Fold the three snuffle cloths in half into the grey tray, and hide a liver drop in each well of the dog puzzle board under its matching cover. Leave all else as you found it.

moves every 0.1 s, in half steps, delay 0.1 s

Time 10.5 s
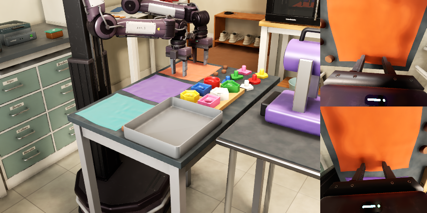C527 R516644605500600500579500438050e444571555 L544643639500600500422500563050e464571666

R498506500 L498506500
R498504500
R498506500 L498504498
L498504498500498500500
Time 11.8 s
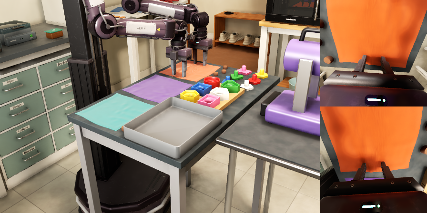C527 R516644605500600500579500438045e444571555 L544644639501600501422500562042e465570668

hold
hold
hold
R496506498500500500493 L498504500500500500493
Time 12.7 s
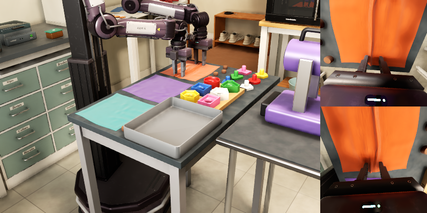C527 R516644605500600500579500438032e444571555 L544644639500600500422500562031e465570668

R498506498500500500500 L498504498500500500497
hold
R496506498500500500493 L498504500500500500495
hold
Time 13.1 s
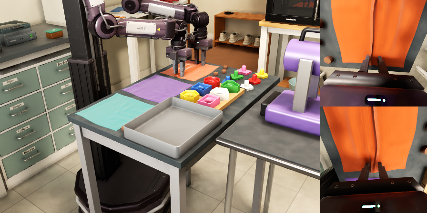C527 R516644605500600500578500438026e444571555 L544644639501600500422500562024e465570668

hold
hold
R498506498500500500494 L496504500500498500493
hold
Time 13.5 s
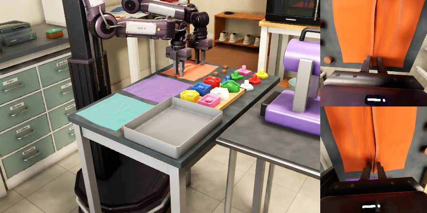C527 R516644606500600500578500438014e444571555 L544644639501600500422500562013e465570668

hold
R496506498500500500497
R496506498500500500495 L498504498500500502496
hold
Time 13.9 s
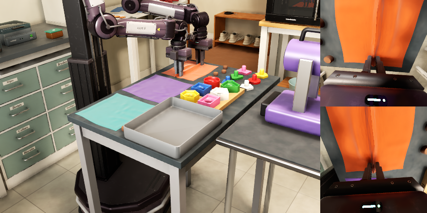C527 R516644606500600500578500438008e444571555 L544644639501600500421500562008e465570668

R498506498500500500497 L496504500500500500497
hold
R496506498500500500505 L496504500500500500505
hold
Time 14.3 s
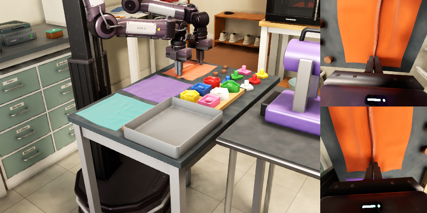C527 R516644606500600500578500438003e444571555 L544644639501600500422500562003e465570668

hold
R498500500 L498498500500500500500
hold
R498500500
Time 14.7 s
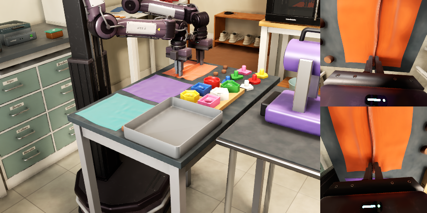C527 R517644606500600500578500438007e444571555 L544644639501600500422500562006e465570668

hold
L498500498
R498500500500500500495 L498500498500500500495
hold
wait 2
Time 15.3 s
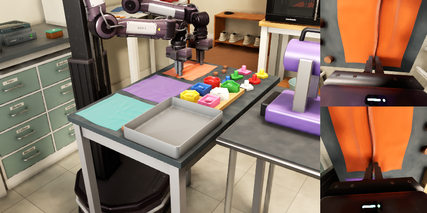C527 R517644606500600500578500438003e444571555 L544644639501600500422500562006e465570668

hold
hold
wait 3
Le489500488
Le481500481
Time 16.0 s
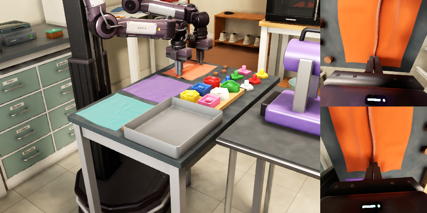C527 R517644606500600500578500438003e444571555 L544644639501600500422500562003e465570668

Le481500483
Le485500485
Le487500485
Le489500484
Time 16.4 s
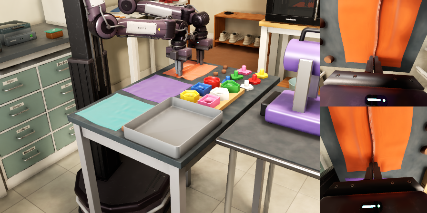C527 R517644606500600500578500438003e444571555 L544644639500600500422500562003e461570663

Le491498486
hold
Re514498491
Re525498485
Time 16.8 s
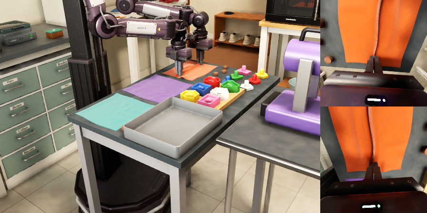C527 R516644606500600500578500438003e444571555 L544644639501600500422500562003e458570661

Re527494487
Re529492489
Re535490486
Re539490486
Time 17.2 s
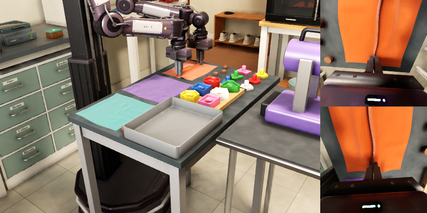C527 R517644606500600500578500438003e450570552 L544644639501600500422500562003e458570661

Re541486486
Re545484484
Re549480482
Re567472475
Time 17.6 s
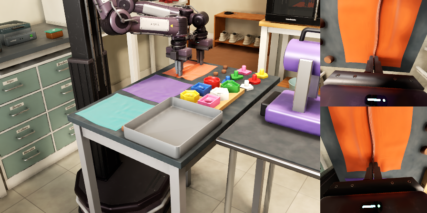C527 R517644606500600500579500438003e457568550 L544644639500600500422500562003e458570661

Re591458468
Re614444461
Re583450472
Re557458485
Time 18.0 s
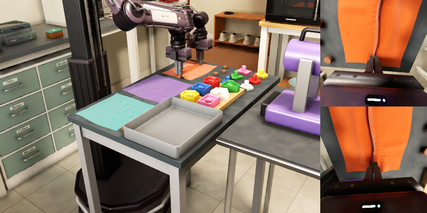C527 R517644606501600500579499438003e470562545 L544644639500600500422500562003e458570661

Re569446485
R498500496500500500500e560450489
Re550454496
Re546450502
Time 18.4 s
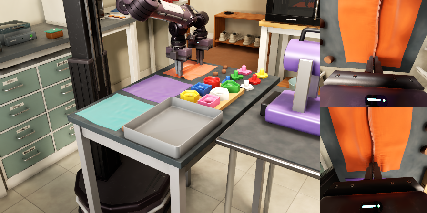C527 R516644606500600500578500438003e482552543 L544644639500600500422500562003e458570661

Re544448508
Re543448512
R498494498e533456510 L498494500
R500484498e518474501 L498484500
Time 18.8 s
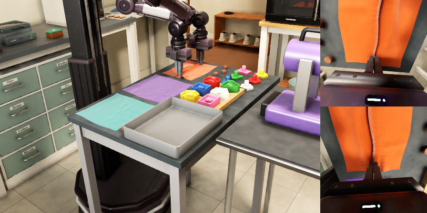C527 R516644606500600500579500438003e492541544 L544644639500600500422500562003e458570661

R498472500e510486492 L498472498
R496466498e508488490 L498466498
R498462498 L498462498
R500460500 L498460500
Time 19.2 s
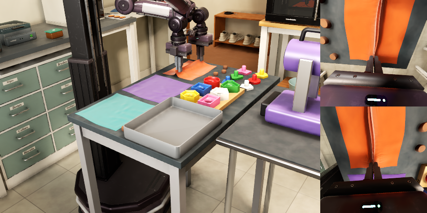C527 R516638605500600500579500438003e495537543 L544638639501600500422500562003e457570660

R498458500e512478491 L498456500
R498454500e514472491 L498454500
R498452498e512474489 L496454500
R498452498e510478490 L496452500
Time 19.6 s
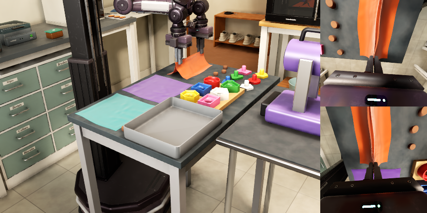C527 R517629606500600500579500438003e497532540 L544629639501600500422500562003e456570658

R498454498e508480490 L496452498e502500496
R498454498e510474494 L498452498e506500498
R498454500e516462495 L498454500e508502496
R498456500e518454499 L498456500
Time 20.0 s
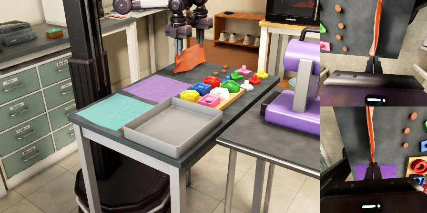C527 R517618605500600500579500438003e499527538 L544618639501600500422500562003e455569657

R498460498500500500500e516454499 L498458498
R498462500e514454499 L498462498
R498466500e512456501 L498466498
R498470498e508466500 L498470500
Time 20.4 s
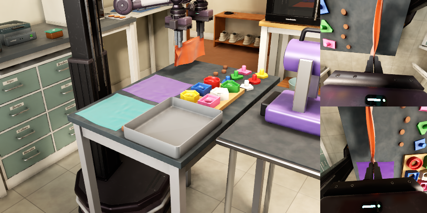C527 R517610605500600500578500438003e503517538 L544610639501600500422500562003e456570655

R496480498e504478498 L498480500
hold
R496498500 L496498498
hold
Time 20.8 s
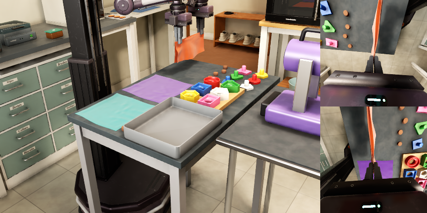C527 R517606605500600500578500438003e504511538 L544606639501600500422500562003e457570654

hold
R498498498 L498498500
hold
hold
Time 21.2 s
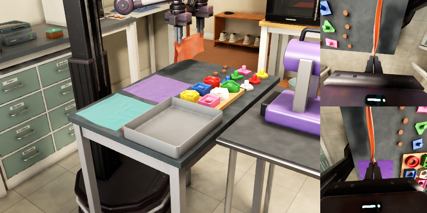C527 R517606605500600500578500438003e504512538 L544606639501600500422500562003e456570655

hold
hold
hold
hold
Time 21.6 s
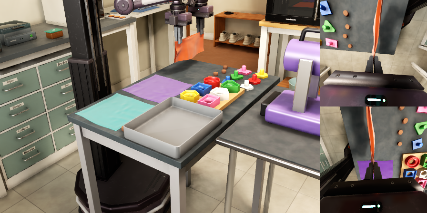C527 R517606605500600500578500438003e504511538 L544606639500600500422500562003e456570655

hold
hold
hold
hold
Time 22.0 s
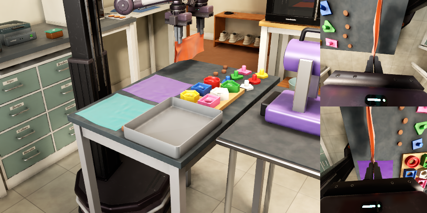C527 R517606605500600500578500438003e504511538 L544606639500600500422500562003e456570654

B500500499
B500500491
B500500478
B500500463
B500500451
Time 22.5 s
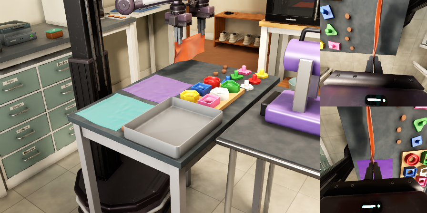C527 R517606602500600500576500435003e502511536 L546606635500600500424500565003e458570654

B500500441
B500500434
B500500430
R496498500500502498500 B500500429
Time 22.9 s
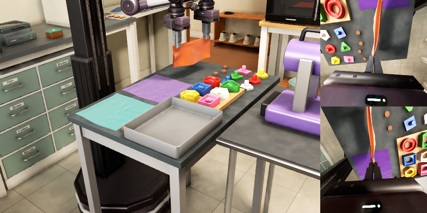C527 R514606587500600500562500422003e488511526 L548606613500600500438500578003e465570650

B500500431
B500500436
R498500500 B500500444
B500500455
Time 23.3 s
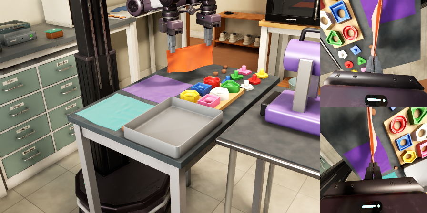C527 R507606572501600500544500410003e469511517 L547606591500600500455500590003e473570643

B500500468
B500500483
hold
hold
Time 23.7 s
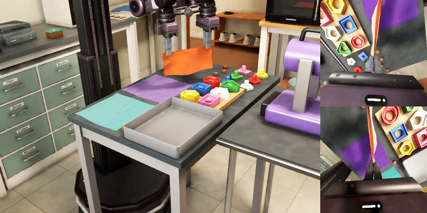C527 R504606566501600500536500407003e459512514 L545606581501600500463500593003e476570639

B500500500
hold
hold
hold
